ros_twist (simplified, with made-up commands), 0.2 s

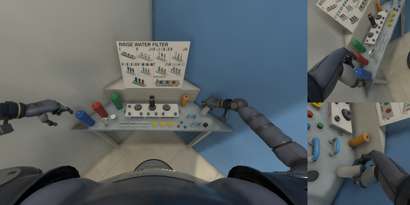R 522 -394 106, 26 -23 -94, 65 76 -1, 33, tips 15 22 124, 24 70 125, 7 71 125, -10 40 60, -21 39 54. L 348 444 282, 0 0 -100, -78 62 0, 43, tips 15 -8 125, 15 -86 126, 6 -44 74, -10 -40 66, -21 -39 60. Base. Head 0 55. Camera 122 0 736, 57 0 -82, 0 -100 0

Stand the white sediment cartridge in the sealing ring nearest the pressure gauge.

right_twist: {linear: {x: 0.000, y: -0.001, z: 0.010}, angular: {x: 0.00, y: 0.00, z: 0.00}}
right_gripper: {position: 0.018}
right_thumb: {thumb_x: 0.005, thumb_y: 0.002, thumb_z: -0.001}
right_index: {index_x: 0.000, index_y: 0.000, index_z: 0.000}
right_middle: {middle_x: 0.000, middle_y: 0.000, middle_z: 0.000}
right_ring: {ring_x: 0.000, ring_y: 0.002, ring_z: -0.007}
right_little: {little_x: -0.001, little_y: 0.001, little_z: -0.007}
left_twist: {linear: {x: 0.000, y: 0.000, z: 0.000}, angular: {x: 0.00, y: 0.00, z: 0.00}}
left_gripper: {position: 0.042}
left_thumb: {thumb_x: 0.000, thumb_y: 0.000, thumb_z: 0.000}
left_index: {index_x: 0.000, index_y: 0.000, index_z: 0.000}
left_middle: {middle_x: 0.000, middle_y: 0.000, middle_z: 0.000}
left_ring: {ring_x: 0.000, ring_y: 0.000, ring_z: 0.000}
left_little: {little_x: 0.000, little_y: 0.000, little_z: 0.000}
cmd_vel: {linear: {x: 0.000, y: 0.000}, angular: {z: 0.00}}
head: {pan: 0.00, tilt: 0.00}
